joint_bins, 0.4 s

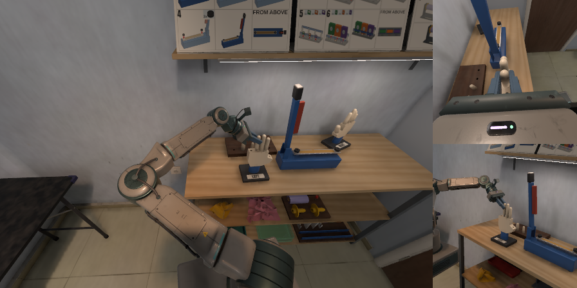R joints -52 79 -102 109 -143 -56 49, 504 -187 240, -11 -81 -57, -99 14 -1, 18. Torso joints 545. Base. Camera 5 130 705, 73 -18 -66, -24 -97 0

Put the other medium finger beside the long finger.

128 129 129 129 129 129 129 2 128 128 128 128
